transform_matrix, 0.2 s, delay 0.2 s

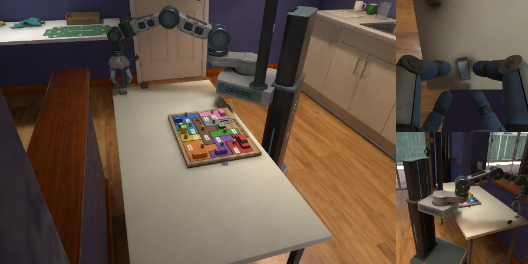R 666 327 67, 0 0 -100, -2 100 0, 51, tips 0 -35 157, 35 0 157, 0 35 157, -35 0 157. Base. Camera -414 1393 729, 40 -73 -56, -87 -50 3
matrix: -1.000 -0.020 0.002 0.666 -0.020 1.000 0.005 0.327 -0.002 0.005 -1.000 0.067; gripper: 0.051; thumb: 0.000 -0.035 0.157; index: 0.035 0.000 0.157; middle: 0.000 0.035 0.157; ring: -0.035 0.000 0.157
base: 0.000 0.000 0.000

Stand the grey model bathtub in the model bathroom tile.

matrix: -0.998 -0.055 0.008 0.666 -0.055 0.998 -0.002 0.327 -0.007 -0.003 -1.000 0.061; middle: 0.000 0.034 0.158
